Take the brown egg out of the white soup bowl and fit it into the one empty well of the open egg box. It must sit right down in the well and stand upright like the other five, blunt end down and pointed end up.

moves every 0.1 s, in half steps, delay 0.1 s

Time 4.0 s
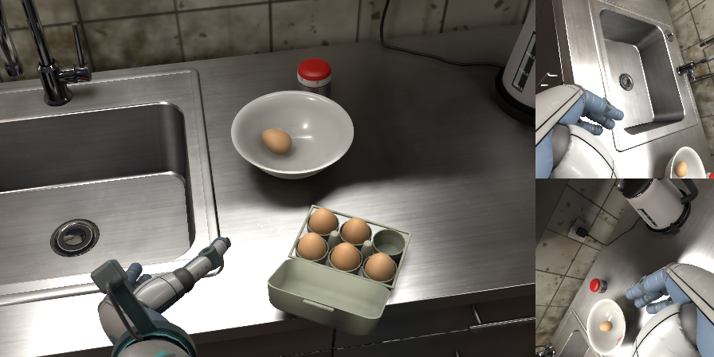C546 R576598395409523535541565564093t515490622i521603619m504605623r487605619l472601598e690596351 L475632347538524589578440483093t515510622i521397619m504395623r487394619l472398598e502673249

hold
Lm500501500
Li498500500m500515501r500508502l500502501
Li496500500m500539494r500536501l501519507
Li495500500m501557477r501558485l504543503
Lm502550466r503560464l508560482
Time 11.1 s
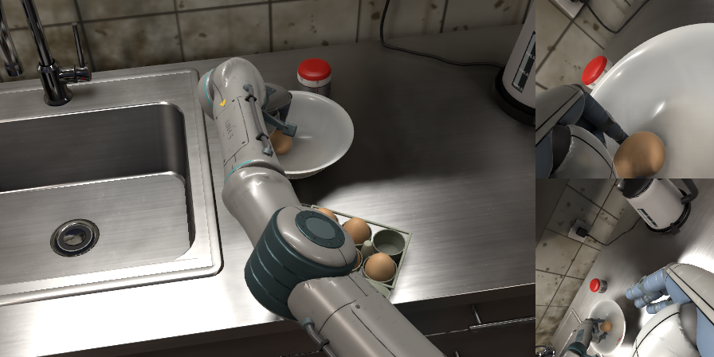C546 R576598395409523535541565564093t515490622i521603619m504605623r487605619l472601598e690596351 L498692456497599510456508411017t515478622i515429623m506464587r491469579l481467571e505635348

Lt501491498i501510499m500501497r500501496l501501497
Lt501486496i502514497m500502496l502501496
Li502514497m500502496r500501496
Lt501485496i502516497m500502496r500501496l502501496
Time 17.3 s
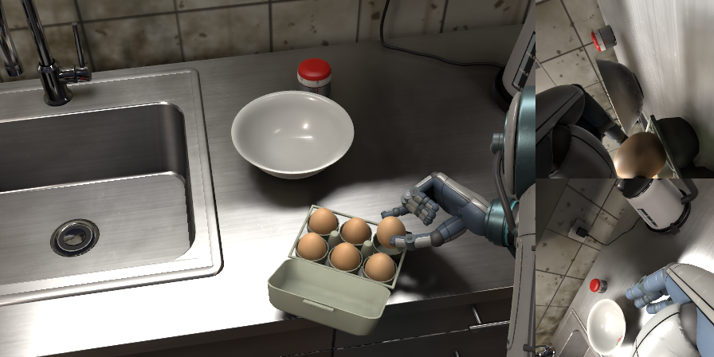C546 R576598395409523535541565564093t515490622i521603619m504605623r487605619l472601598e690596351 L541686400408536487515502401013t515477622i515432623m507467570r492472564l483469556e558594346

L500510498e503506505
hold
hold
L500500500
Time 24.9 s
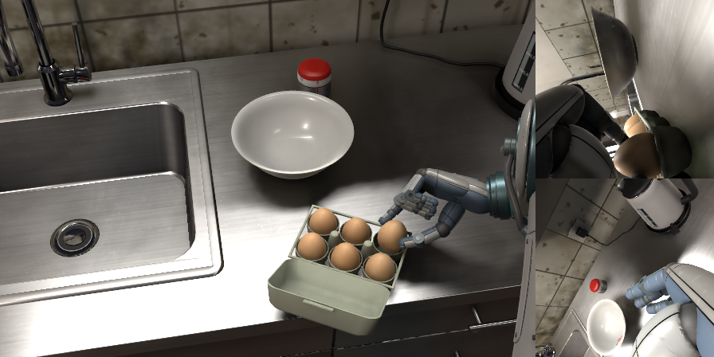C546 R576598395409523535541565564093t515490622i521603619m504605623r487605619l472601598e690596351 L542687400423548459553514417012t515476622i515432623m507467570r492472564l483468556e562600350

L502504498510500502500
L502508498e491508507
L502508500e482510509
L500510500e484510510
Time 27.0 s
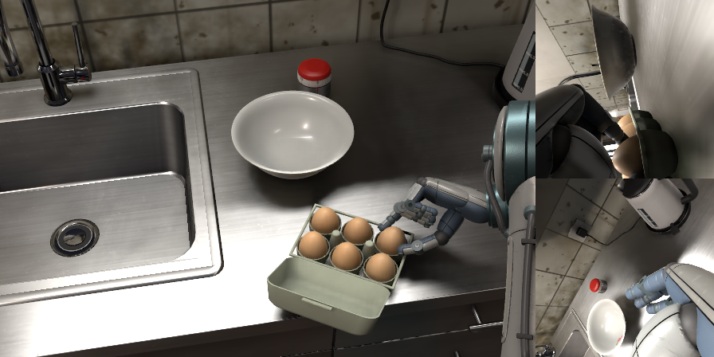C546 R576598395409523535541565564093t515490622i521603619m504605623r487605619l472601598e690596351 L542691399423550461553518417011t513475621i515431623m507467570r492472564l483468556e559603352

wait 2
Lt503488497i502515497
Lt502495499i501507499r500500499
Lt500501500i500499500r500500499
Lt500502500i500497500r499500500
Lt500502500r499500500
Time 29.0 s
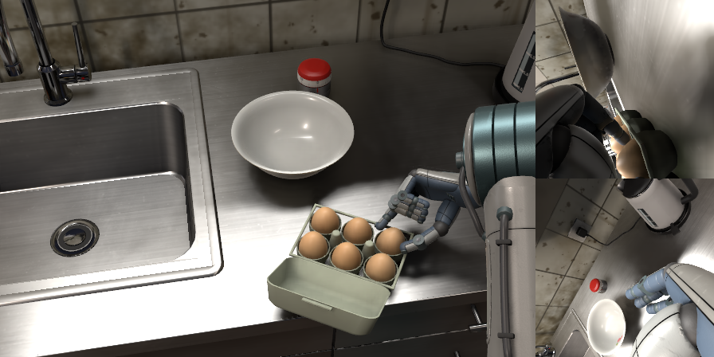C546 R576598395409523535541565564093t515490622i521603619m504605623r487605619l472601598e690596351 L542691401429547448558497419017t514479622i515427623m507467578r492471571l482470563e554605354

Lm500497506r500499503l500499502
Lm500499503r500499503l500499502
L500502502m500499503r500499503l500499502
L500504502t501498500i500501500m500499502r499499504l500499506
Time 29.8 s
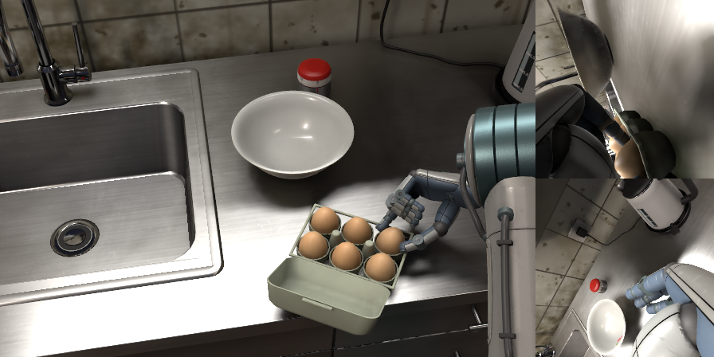C546 R576598395409523535541565564093t515490622i521603619m504605623r487605619l472601598e690596351 L542691401429547448558498419016t514478622i515430623m507464586r491469579l482468570e554606355

Li500504500
Lt501498500i500501500
Lt501492499i501505499m500501499r500501497l501500499
Li501506499m500502496r501501496l501501496
Lt501492499i501508499
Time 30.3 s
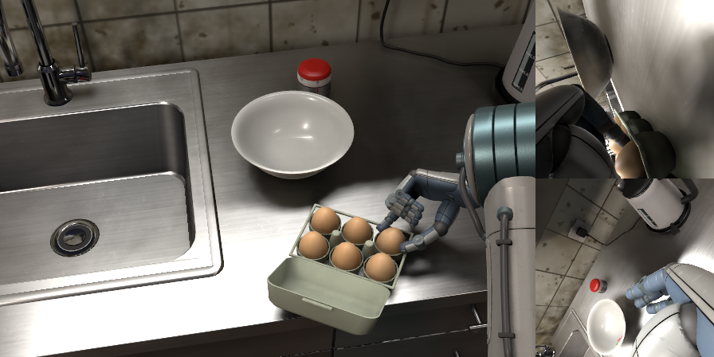C546 R576598395409523535541565564093t515490622i521603619m504605623r487605619l472601598e690596351 L542691401429547448558498419015t514478622i515432623m507464586r491469578l482468569e554606355

Lm500502496r500501496l501501496
Lt501492498i501508499m500502496r500501496l501500496
Lm500501496r500501496l501500496
Lt502491498i501508499m500501496r500501496l501500496
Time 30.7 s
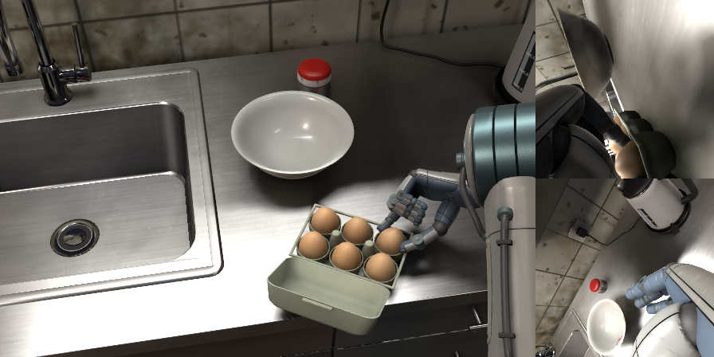C546 R576598395409523535541565564093t515490622i521603619m504605623r487605619l472601598e690596351 L542691401429547448558498419013t514477622i515432623m507467581r492470573l483469564e554606355

Li501509498m500501496r500501496l501500497
Lt502490498m500501496r500501496l501500497
Lm500501496r500501496l500500497
Li501510499m500501496r500500496
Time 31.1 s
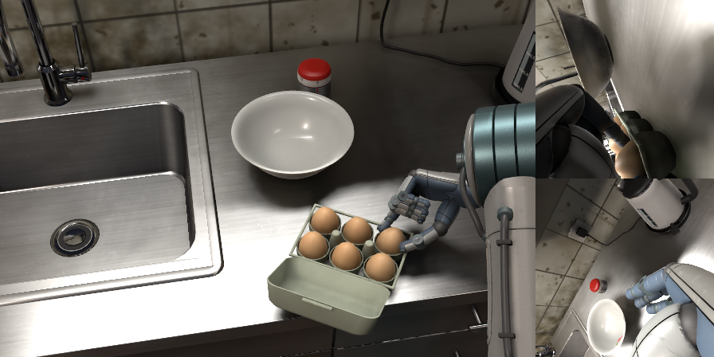C546 R576598395409523535541565564093t515490622i521603619m504605623r487605619l472601598e690596351 L542691401429547448558498419012t515477622i515432623m507468576r492471569l484469559e554606355

Lr500500496
Lt501489498m500500497
Lr500500497
Li502510498m500499498l501500500
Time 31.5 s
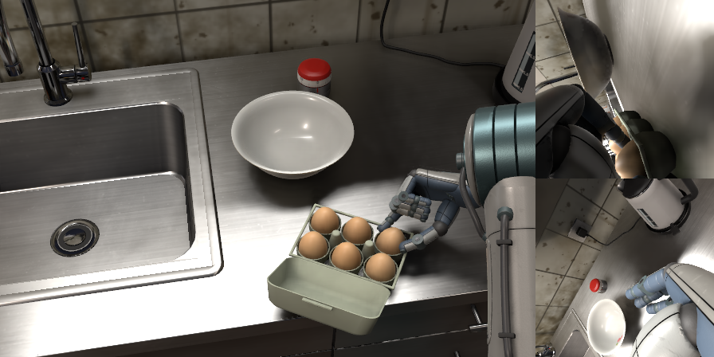C546 R576598395409523535541565564093t515490622i521603619m504605623r487605619l472601598e690596351 L542691401429547448558498419012t514477622i515433623m507468572r492472565l483469557e554606355

Lt502488497i502511498
hold
Lt502488497i501512498
Lt502487497
Li502514497
Lt502486496
hold
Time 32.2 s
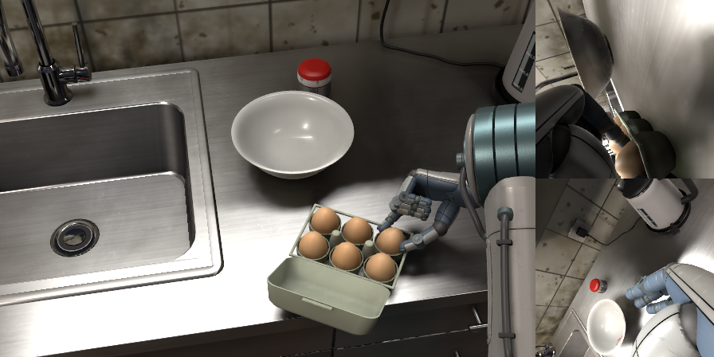C546 R576598395409523535541565564093t515490622i521603619m504605623r487605619l472601598e690596351 L542691401429547448558498419012t514477622i515433623m507468570r492472565l483469557e554606355

Lt502484496i502515497
hold
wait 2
L498498500e492500501
L498494500
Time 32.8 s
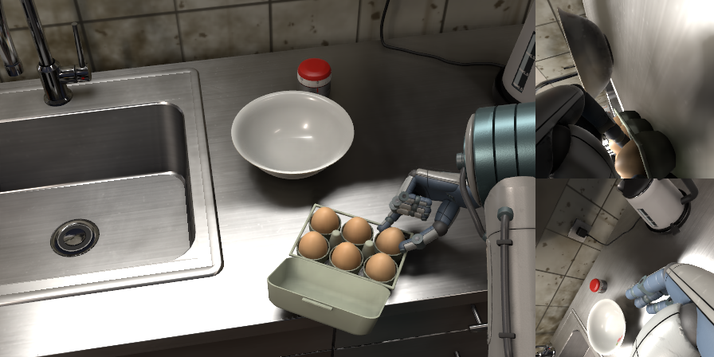C546 R576598395409523535541565564093t515490622i521603619m504605623r487605619l472601598e690596351 L542691401429547448558498419012t514476622i515432623m507468570r492472565l483469557e554606355

L500490500
L500484498505500495500
L496482497514500486500
L495482495520500479500
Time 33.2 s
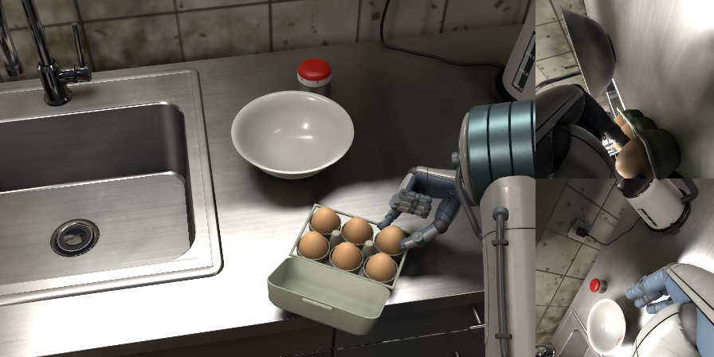C546 R576598395409523535541565564093t515490622i521603619m504605623r487605619l472601598e690596351 L542689401430549448558498419011t515476622i515433623m507468570r492472565l483469557e552604354

L493484495518500478500
L496490497512500486500e464484484
Le481496493
hold
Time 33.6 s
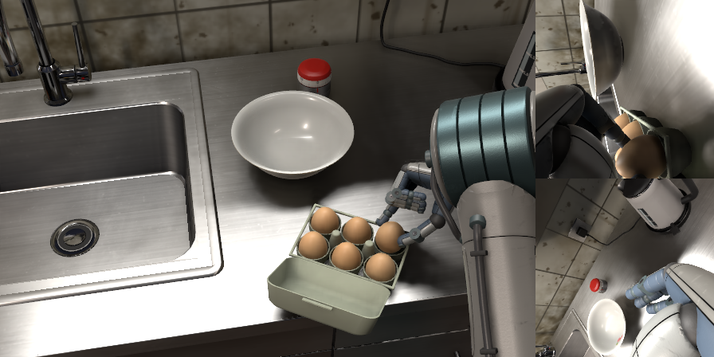C546 R576598395409523535541565564093t515490622i521603619m504605623r487605619l472601598e690596351 L541687400438564456558500418011t515476622i515433623m507468570r492472565l483469557e544598349

hold
hold
L498500500496500501500
L498502502491500503500
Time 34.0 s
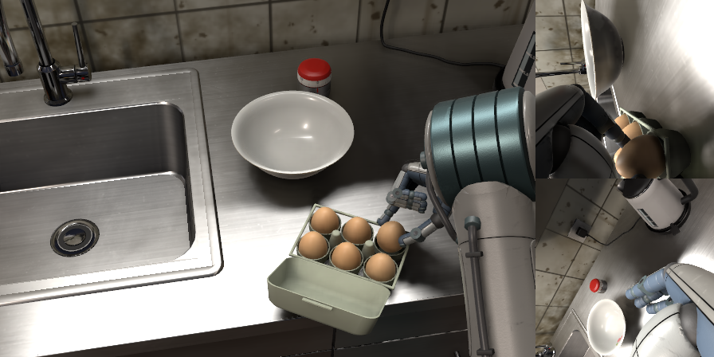C546 R576598395409523535541565564093t515490622i521603619m504605623r487605619l472601598e690596351 L541687400438565456558500419011t515476622i515433623m507468570r492472565l483469557e544598349

L499504504489500502500
L499504504489500504500
L500504502489500504500
L500504502489500504500
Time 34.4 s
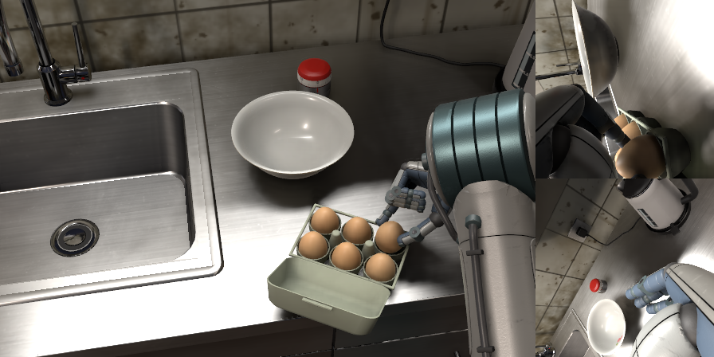C546 R576598395409523535541565564093t515490622i521603619m504605623r487605619l472601598e690596351 L541687401436560451558496419011t515476622i515433623m507468570r492472565l483469557e545600350

L498504502491500503500
L500508500
L500510500
L498510500
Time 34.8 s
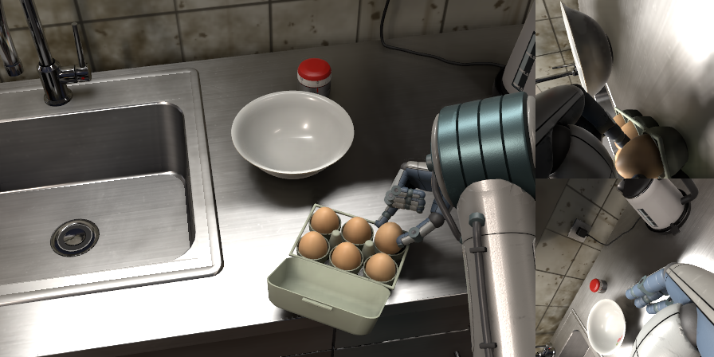C546 R576598395409523535541565564093t515490622i521603619m504605623r487605619l472601598e690596351 L541688401435556448558492419011t515476622i515433623m507468570r492472565l483469557e546602352

L498510500
L500500500
hold
hold
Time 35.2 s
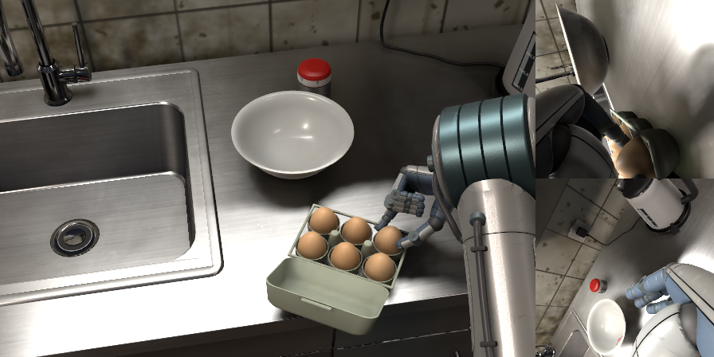C546 R576598395409523535541565564093t515490622i521603619m504605623r487605619l472601598e690596351 L541690401435556448558492419011t515476622i515433623m507468570r492472565l483469557e547602352

hold
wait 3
L500502500
L500506500
L500508500
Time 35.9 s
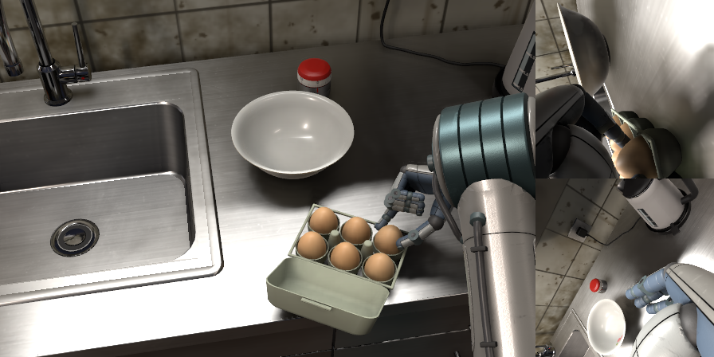C546 R576598395409523535541565564093t515490622i521603619m504605623r487605619l472601598e690596351 L541690401435556448558492419011t515476622i515433623m507468570r492472565l483469557e547602352

L500508500
L498508500
L498508500
L500500500
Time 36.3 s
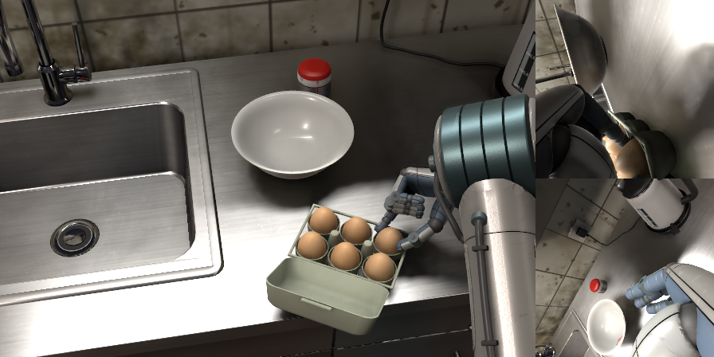C546 R576598395409523535541565564093t515490622i521603619m504605623r487605619l472601598e690596351 L541691401435556448558492419012t514476622i515433623m507468570r492472565l483469557e547603353

hold
L498500500
hold
hold
hold
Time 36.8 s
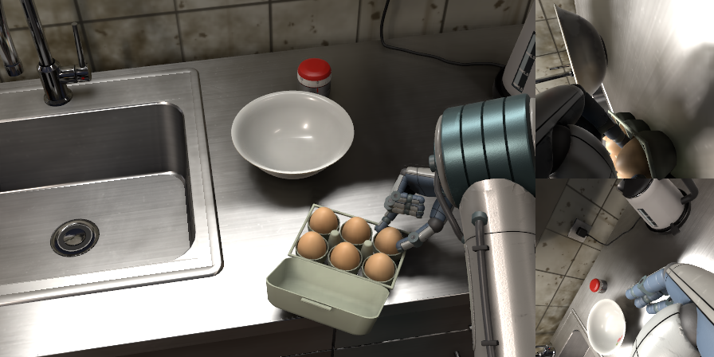C546 R576598395409523535541565564093t515490622i521603619m504605623r487605619l472601598e690596351 L541691401435556448558492419011t515476622i515433623m507468570r492472565l483469557e547603353

Lt501489497i502512498
Lt500496499i500504499r500500499
L498502500t500501500i500499500r500500501
Lt500503500i500497500r499500500
Lt500503500i500496500r500500499
Lr500500499
